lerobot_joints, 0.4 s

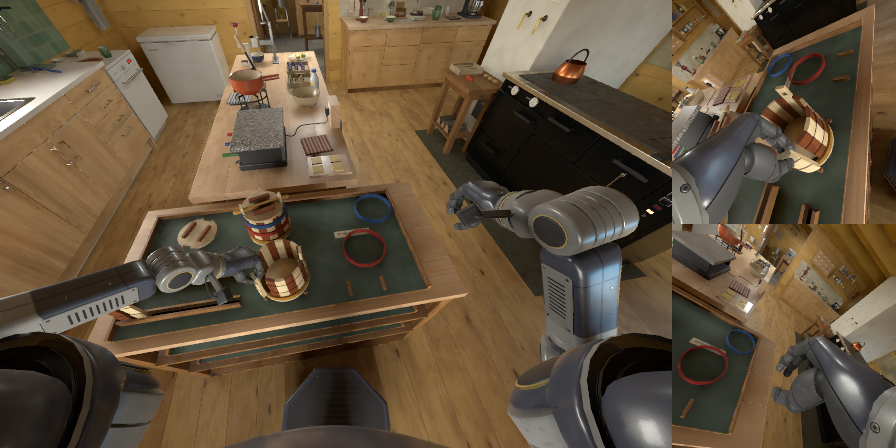R joints 66 47 -50 132 41 -100 23, 431 -269 388, 21 0 -98, 98 -1 21, 23, tips 15 28 124, 24 66 125, 7 66 125, -10 40 66, -22 39 59. L joints 80 83 -124 114 63 -26 7, 388 236 171, -1 0 -100, -79 61 1, 4, tips 15 -36 125, 24 -55 126, 6 -57 125, -11 -42 56, -22 -42 51. Torso joints 756. Base. Head 0 52. Camera 108 1 771, 62 0 -78, 0 -100 0
{"right_j1.pos": 66.3, "right_j2.pos": 46.8, "right_j3.pos": -50.5, "right_j4.pos": 131.6, "right_j5.pos": 41.1, "right_j6.pos": -99.7, "right_j7.pos": 22.8, "right_grip.pos": 24, "right_thumb_x.pos": 14.6, "right_thumb_y.pos": 27.9, "right_thumb_z.pos": 124.4, "right_index_x.pos": 23.9, "right_index_y.pos": 65.6, "right_index_z.pos": 125.4, "right_middle_x.pos": 6.6, "right_middle_y.pos": 65.6, "right_middle_z.pos": 125.2, "right_ring_x.pos": -9.8, "right_ring_y.pos": 40.2, "right_ring_z.pos": 65.7, "right_little_x.pos": -21.7, "right_little_y.pos": 38.8, "right_little_z.pos": 59.3, "left_j1.pos": 80.3, "left_j2.pos": 82.9, "left_j3.pos": -124.0, "left_j4.pos": 113.6, "left_j5.pos": 63.1, "left_j6.pos": -26.1, "left_j7.pos": 7.1, "left_grip.pos": 5, "left_thumb_x.pos": 14.5, "left_thumb_y.pos": -36.4, "left_thumb_z.pos": 124.6, "left_index_x.pos": 24.2, "left_index_y.pos": -54.6, "left_index_z.pos": 126.0, "left_middle_x.pos": 5.9, "left_middle_y.pos": -57.0, "left_middle_z.pos": 125.1, "left_ring_x.pos": -10.5, "left_ring_y.pos": -42.4, "left_ring_z.pos": 56.2, "left_little_x.pos": -22.0, "left_little_y.pos": -41.7, "left_little_z.pos": 51.4, "t1.pos": 756.3, "forward.pos": 0.0, "left.pos": 0.0, "turn_left.pos": 0.0, "pan.pos": 0.1, "tilt.pos": 51.6}

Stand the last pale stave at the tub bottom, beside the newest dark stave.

{"right_j1.pos": 66.4, "right_j2.pos": 46.8, "right_j3.pos": -50.5, "right_j4.pos": 131.7, "right_j5.pos": 41.1, "right_j6.pos": -99.7, "right_j7.pos": 22.8, "right_grip.pos": 24, "right_thumb_x.pos": 14.7, "right_thumb_y.pos": 27.8, "right_thumb_z.pos": 124.4, "right_index_x.pos": 23.9, "right_index_y.pos": 65.7, "right_index_z.pos": 125.4, "right_middle_x.pos": 6.6, "right_middle_y.pos": 65.6, "right_middle_z.pos": 125.1, "right_ring_x.pos": -9.8, "right_ring_y.pos": 40.9, "right_ring_z.pos": 65.2, "right_little_x.pos": -21.5, "right_little_y.pos": 38.8, "right_little_z.pos": 59.3, "left_j1.pos": 83.7, "left_j2.pos": 78.9, "left_j3.pos": -123.1, "left_j4.pos": 114.5, "left_j5.pos": 57.3, "left_j6.pos": -27.0, "left_j7.pos": 10.8, "left_grip.pos": 0, "left_thumb_x.pos": 16.5, "left_thumb_y.pos": -49.9, "left_thumb_z.pos": 120.5, "left_index_x.pos": 22.3, "left_index_y.pos": -47.6, "left_index_z.pos": 123.7, "left_middle_x.pos": 5.6, "left_middle_y.pos": -51.2, "left_middle_z.pos": 122.3, "left_ring_x.pos": -10.7, "left_ring_y.pos": -42.7, "left_ring_z.pos": 55.9, "left_little_x.pos": -21.3, "left_little_y.pos": -40.8, "left_little_z.pos": 52.0, "t1.pos": 756.3, "forward.pos": 0.0, "left.pos": 0.1, "turn_left.pos": 0.0, "pan.pos": 0.2, "tilt.pos": 51.6}
